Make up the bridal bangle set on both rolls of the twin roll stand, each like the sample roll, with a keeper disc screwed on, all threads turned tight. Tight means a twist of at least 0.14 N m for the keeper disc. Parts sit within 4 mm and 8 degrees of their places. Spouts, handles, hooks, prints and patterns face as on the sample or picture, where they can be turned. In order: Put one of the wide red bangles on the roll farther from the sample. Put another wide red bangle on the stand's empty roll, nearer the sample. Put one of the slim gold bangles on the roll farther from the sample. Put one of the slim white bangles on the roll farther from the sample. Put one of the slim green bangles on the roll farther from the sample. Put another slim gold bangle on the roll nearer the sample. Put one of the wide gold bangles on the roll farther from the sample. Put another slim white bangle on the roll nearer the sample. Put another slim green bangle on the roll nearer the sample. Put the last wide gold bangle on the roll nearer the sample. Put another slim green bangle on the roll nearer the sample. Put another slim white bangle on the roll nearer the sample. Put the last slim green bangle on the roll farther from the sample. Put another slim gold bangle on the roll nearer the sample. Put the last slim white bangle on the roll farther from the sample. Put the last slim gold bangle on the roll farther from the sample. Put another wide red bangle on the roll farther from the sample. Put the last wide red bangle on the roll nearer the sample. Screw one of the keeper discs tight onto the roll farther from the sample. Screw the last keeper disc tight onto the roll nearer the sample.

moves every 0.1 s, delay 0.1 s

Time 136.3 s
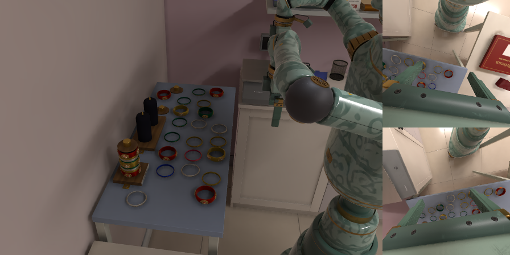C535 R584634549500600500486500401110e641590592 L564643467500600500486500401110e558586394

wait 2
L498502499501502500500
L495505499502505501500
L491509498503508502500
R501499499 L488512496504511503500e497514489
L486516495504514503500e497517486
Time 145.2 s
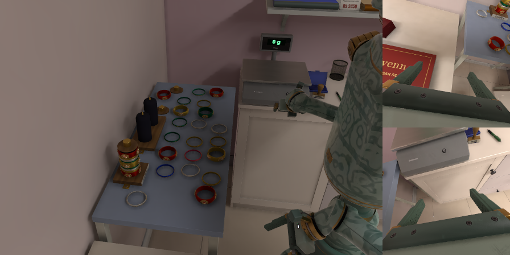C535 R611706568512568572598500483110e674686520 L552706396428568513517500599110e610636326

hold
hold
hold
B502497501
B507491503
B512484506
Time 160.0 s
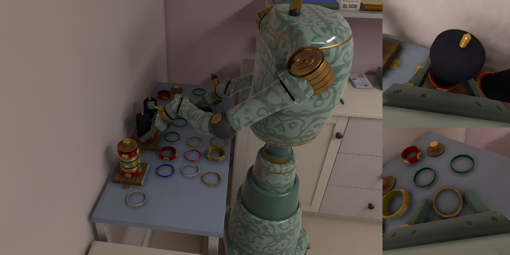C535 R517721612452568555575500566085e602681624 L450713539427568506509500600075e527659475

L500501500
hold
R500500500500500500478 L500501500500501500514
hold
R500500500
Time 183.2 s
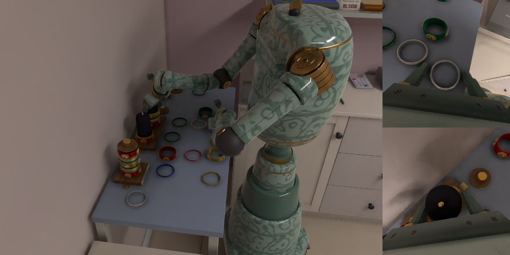C535 R455704568462587532565500576073e536674586 L533720561499568573600500502085e530658452

hold
R500500500
hold
R500499499e493496511
Re487492522 L500500500500500500490
Re484489525
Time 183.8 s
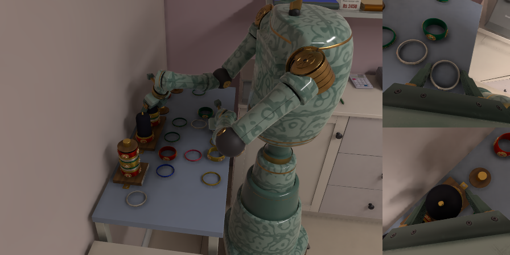C535 R455704567462587532565500576089e535673588 L533720560499568573600500502071e530658452

R500499501e484486525
Re483483524
Re482481523
Re482479520
R499499500e482476518
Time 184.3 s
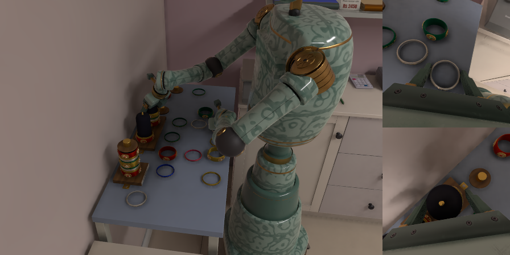C535 R455704567462586533565500576089e527665601 L533720560499568574600500502071e530658452

R500499500499501500500e482473516
R500499500e483472514
Re483471511
Re484470508
R500497500e486472506 L500497500
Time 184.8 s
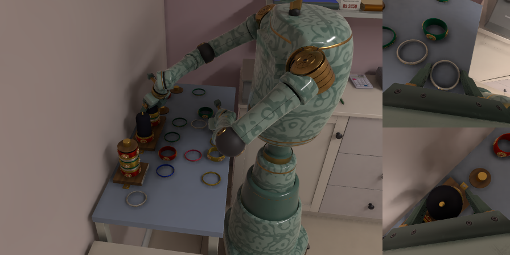C535 R455704567462587533566500576089e517651609 L533720560499568574600500502071e530658452

R501492500e491481504 L499491500
R501488499e496490503 L495483499500499501500
R501483500 L489476497500496500500
R501478501 L481471494500493500500
R502475502 L471468492500490500500
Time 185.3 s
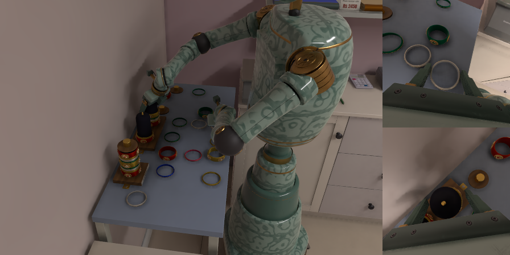C535 R455699568462587532565500576089e513642611 L531714560497568573600500504071e528655450

R503472502 L464466491500488500500
R505468503 L460468490500486500500
R507466506 L458470489500484500500
R511467509 L457472488500483501500e498491493
R514471513 L456473488500483501500e498492496
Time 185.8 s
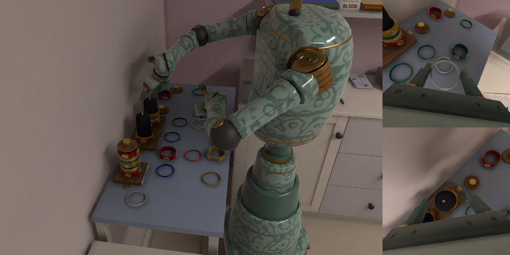C535 R458684569462587532565500576089e512634616 L511697555480568570596499528071e525645445

R518476516 L455475488500482500500
R521481519 L454476487500482500500
R524489522 L455477487500482501500
R526494524 L453479487500482501500
R527500525 L453482487500483500500
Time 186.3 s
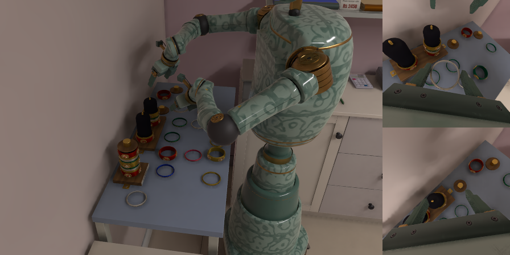C535 R467672578462587532565500576089e514626628 L487684549459568560582500557071e522640444

R527504524 L452485486500484500500
R523506521 L451490486499485501500
R519507517 L453495486499486501500
R516507514501500500500 L461501488500489501500
R513507511 L470505490500493500500
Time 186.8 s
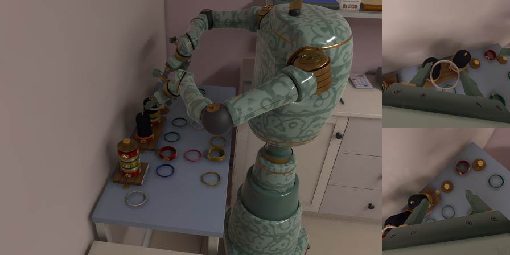C535 R480673589462587532565500576089e522625641 L461677542443568546562500578071e518634449

R509506508 L480506494500496500500
R506505505 L489505497500498501500
L496503498500499501500
hold
hold
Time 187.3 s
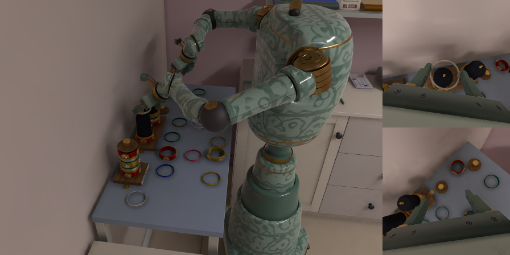C535 R485676593462586533565500576089e526627645 L451680539439568541556500583071e518635452

hold
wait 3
L500499501
hold
hold
hold
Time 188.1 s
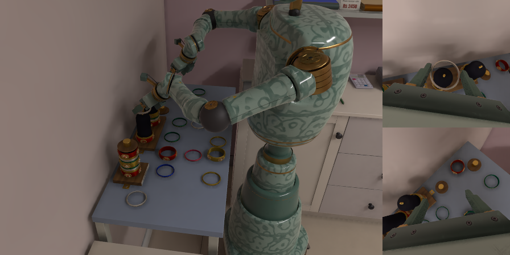C535 R485676593462586533565500576089e526627645 L451680539439568541556500583071e518635453

L501503499
L501509499
L500515499
L501520500
L501526500
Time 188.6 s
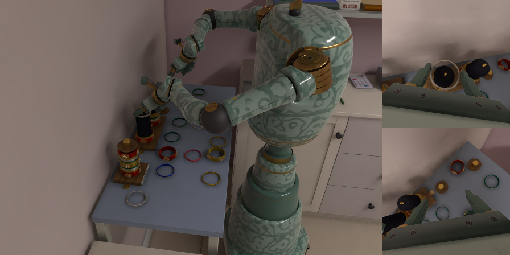C535 R485676593462586533565500576089e526627645 L451684539439568541556500583071e518637453

L501531500
L501532500
L501531500
L501528500
L501523500
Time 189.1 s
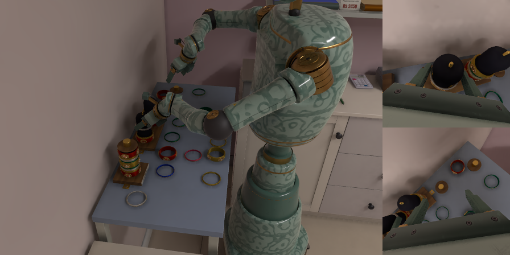C535 R485676593462586533565500576089e526627645 L451699539439568541556500583071e521645456

L501517500
L501511499
L501506499
L500503500500500500514
hold
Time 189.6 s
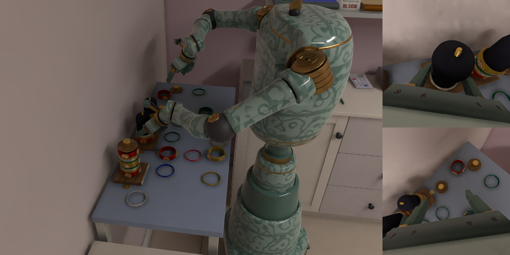C535 R485676593462586533565500576089e526627645 L451708539439568541556500583071e522649458

hold
hold
R501500501 L501498499
R501503506500501500500 L505493497e503502493
R502506512500502501500 L510488494
R503509518501504502500 L517482490499501499500
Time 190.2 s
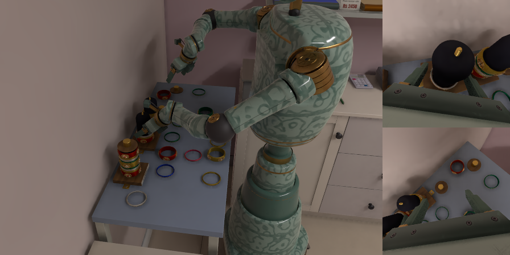C535 R485677594462587533566500575089e526627645 L451707539439568541556500583085e523650457

R505513522502506502500 L523476487498503497500
R506516527503508502500 L531473485496507494500
R506518530503510503496 L538474483493510491500
R507520534504511504500 L542480483492513489500
R509521537505512504500 L543486485491514489500
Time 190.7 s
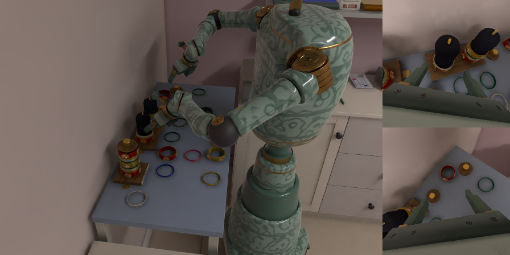C535 R487685607464584541575500566088e533630651 L465695531448575542563500577085e523641443

R510521536505513503500 L544493486491515491500
R511522535505514503500 L546500487492516492504
R513522534505514503500 L548507488493517493500
R516522534506514503500 L550513489494517495500
R520522532506513503500 L551519490496518497500
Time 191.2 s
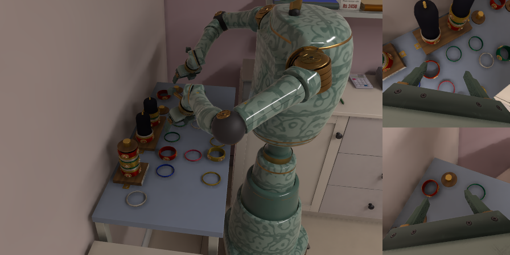C535 R492695624470578555587500548085e541633656 L486692524469586541580501559089e525631433

R522522529505512502500 L551522491499518498500
R524520524504511502500 L550522491501517499500
R524517518504510501500 L549523490502515500500
R523514513504508501500 L542521492503512500500
R520510507503505501500 L531517494503509500500
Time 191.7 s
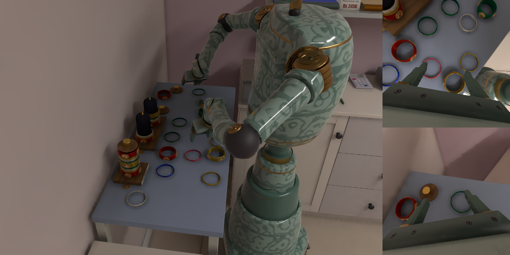C535 R505708640482571568597500526085e547636659 L516704517486588545596500529089e534636423

R516506503502503500500 L521513495502506500500
R512504501501503500500 L513509497
L507505499500501500500
hold
hold
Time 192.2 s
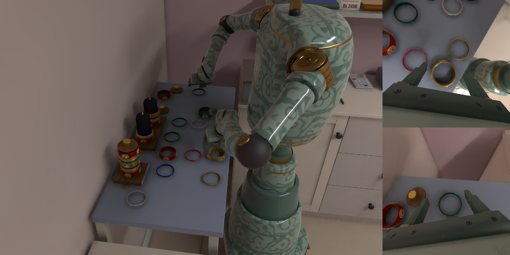C535 R512711642486568572598500519085e549638659 L526710515490587549598500519089e540641419

hold
hold
R501500500
L499500499
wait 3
R501503501
R502508501
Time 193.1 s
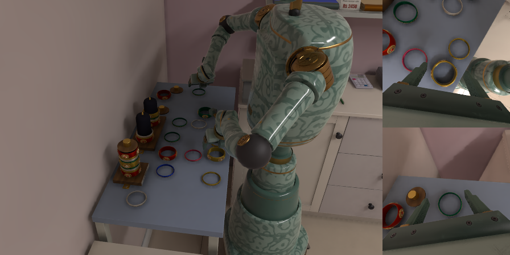C535 R512711642486568572598500519085e549638659 L526711515490587549598500519089e540640419

R502514501
R501516500
R501515500
R500512500
R500508500
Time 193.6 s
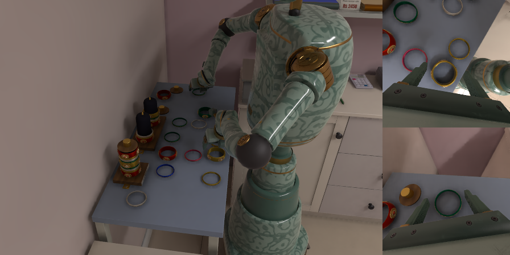C535 R513718643486568572598500519085e548641657 L526711515490587549598500519089e540640419

R501506499
R500503500
R500501500
hold
R501500500500500500478
